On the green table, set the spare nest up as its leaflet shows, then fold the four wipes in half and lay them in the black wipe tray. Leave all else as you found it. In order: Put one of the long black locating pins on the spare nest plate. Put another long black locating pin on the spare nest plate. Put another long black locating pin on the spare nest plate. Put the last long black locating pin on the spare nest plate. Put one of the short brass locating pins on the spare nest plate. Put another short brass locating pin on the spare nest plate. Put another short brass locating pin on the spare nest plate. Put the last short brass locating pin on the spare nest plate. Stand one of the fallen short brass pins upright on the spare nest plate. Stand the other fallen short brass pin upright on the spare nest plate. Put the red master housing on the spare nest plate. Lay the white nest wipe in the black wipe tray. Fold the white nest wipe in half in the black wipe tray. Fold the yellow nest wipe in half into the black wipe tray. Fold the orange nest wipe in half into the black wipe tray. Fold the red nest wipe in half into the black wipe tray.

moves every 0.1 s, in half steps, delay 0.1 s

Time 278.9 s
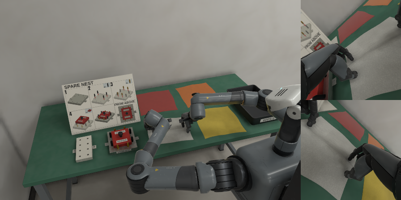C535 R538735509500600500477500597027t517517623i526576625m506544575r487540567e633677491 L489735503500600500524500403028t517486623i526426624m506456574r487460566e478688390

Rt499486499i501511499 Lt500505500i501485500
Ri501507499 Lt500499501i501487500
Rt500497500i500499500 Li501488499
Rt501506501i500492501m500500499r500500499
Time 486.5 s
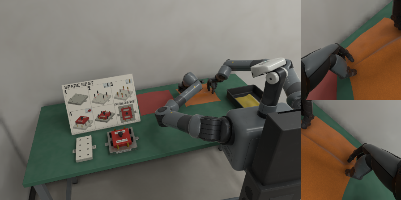C535 R594735606499600501475499597013t517525623i525566625m506544575r487540567e668658531 L547735596500600501525501403014t517475624i525433625m506456575r487460567e507699493

Lt500502500i500501500
Rt500497501i500504500 L500500500t500506500i500497500
R501494502t500490501i501510500 L500496500t500513499i501491500
R501488502t500482500i501514500 L500488500t500520499i501486500
R500484500t500480499i501517500 L500482500t500518499i502483500
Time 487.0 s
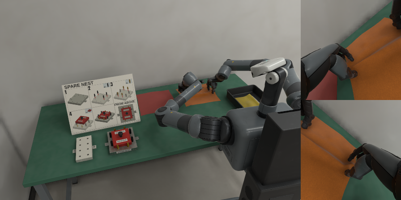C535 R594734606499600501475499597021t517521624i526573625m506544575r487540567e668657531 L547734596500600501525501403025t517483624i526427625m506456575r487460567e507699493

R499482498t500482499i502517500 L500482500t500515500i502483500
R498486501t500486500i501515500 L500488500t500511500i501485500
L500494500
Rt500496500 L501498502
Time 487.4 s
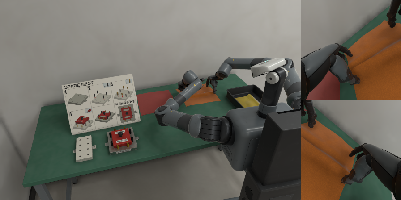C535 R594731606499600501475499597053t517499624i528593625m506544575r487540567e668656531 L547731595500600501525501403054t517502623i528407625m506456575r487460567e507697494

hold
R501500502 L501500502
L498502501
R501502502 L498502501
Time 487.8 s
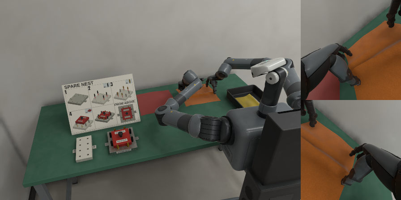C535 R594731607500600501475499597056t517497624i528595625m506544575r487540567e668656531 L547731596500600501525501403057t517503623i528405625m506456575r487460567e507697494

R501502502
R499500503 L501500502
R499500503 L501500502
R501500502
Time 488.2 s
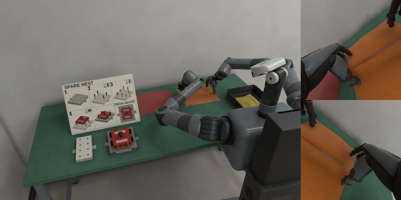C535 R594731607499600501475499597056t517497624i528595625m506544575r487540567e668657531 L547732596500600501525501403057t517503623i528405625m506456575r487460567e507697494

L498502501
R501500502
hold
L501500502
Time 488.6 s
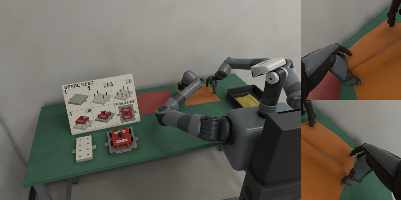C535 R594731608499600501475499597056t517497624i528595625m506544575r487540567e668657531 L547732597500600501525501403057t517503623i528405625m506456575r487460567e507698494

R499502498 L501502502
R500506500 L500504500
R500508500 L499508498
R500510500 L500510500
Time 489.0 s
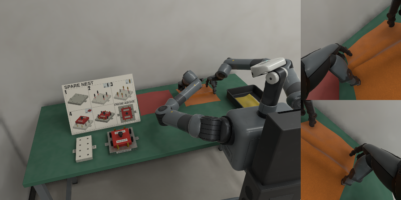C535 R594732608499600501475499597056t517497624i528595625m506544575r487540567e668657531 L547733597500600501525501403057t517503623i528405625m506456575r487460567e507698494

R500512500 L500512500
R500512500 L500512500
R499510498 L502510499
R499506498 L502506499
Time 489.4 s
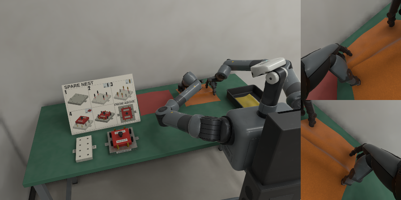C535 R594735608499600501475499597056t517497624i528595625m506544575r487540567e667658531 L547735597500600501525501403057t517503623i528405625m506456575r487460567e507699494

R502504499
L500504500
hold
R500504500
Rt500499500 Lt501500501
hold
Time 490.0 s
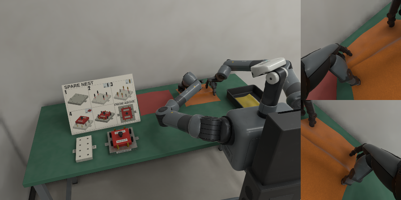C535 R594735607499600501475499597056t516498624i528595625m506544575r487540567e667659532 L547735597500600501525501403057t516503623i528405625m506456575r487460567e508699494

L500498500
Rt501498500 L500496500
L500490500500500500500
L500488500t500500499
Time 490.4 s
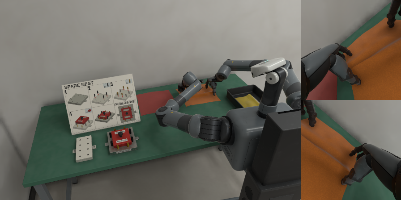C535 R594735608499600501475499597056t516497624i528595625m506544575r487540567e667659532 L547735597500600501525501403056t517503624i528405625m506456575r487460567e508699494

hold
Rt501500500i500499500
Rt500505501i499495501m500500499r500500499
Rt500509501i499491501m500500497r500500497
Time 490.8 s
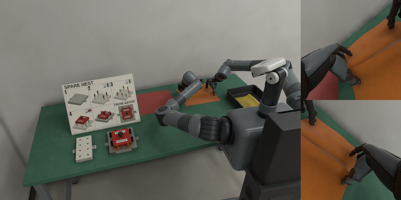C535 R594735607499600501475499597055t517498624i528594625m506544575r487540567e667659532 L547733597500600501525501403056t517503623i528405625m506456575r487460567e508698494

Rt500510501i499491501
Rm500500497r500500497
Rt501505500i500497500m500500497r500500497
Rt501502500i500501500m500500497r500500497 L498502501
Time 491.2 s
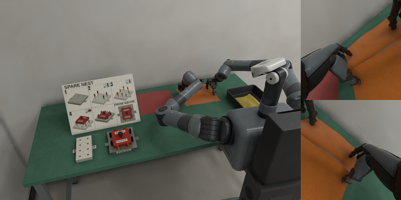C535 R593735607499600501475499597047t516502624i527587626m506544571r487540563e667659532 L547733597500600501525501403056t517503623i528405625m506456575r487460567e508698494

Rt500501500i500502499m500500497r500500497
Rt501500500i500503499m500500497r500501498 L500500500
Rm500500499r500501500
Rt500497499i500505499m500500507r500500507 Lt500497500i500501500
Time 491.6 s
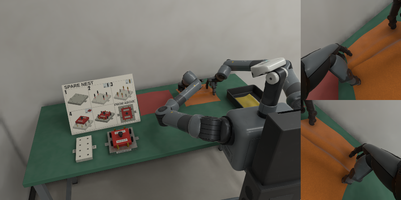C535 R594735607499600501475499597049t516501624i527590625m506544568r487541560e667659532 L547733596500600501525501403056t517503623i528405625m506456575r487460567e507698494

Rt500495499i500505499r500500506 Lt499492500i499507500
Rt500494499i500504500r500499505 L500498500t500488500i499512500
Lt500495501i500504501
Rt500494499 L499498503t500499500i500501500
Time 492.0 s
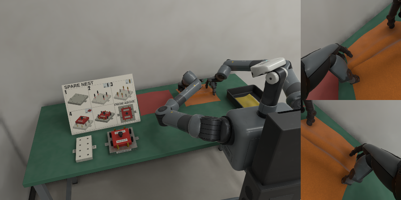C535 R593735608499600501475499597055t517499624i528595625m506544575r487540566e667659532 L547733596500600501525501403042t517493624i527414625m506456575r487460567e507698494

Rt501494500 L499500503t500497500i500503500
Lt500493500i500506500m500500499r500500499
L501502502t500486499i499512499m500500497r500500497
Rt500498499 L501504502t499500500i500501500m500500501r500500501
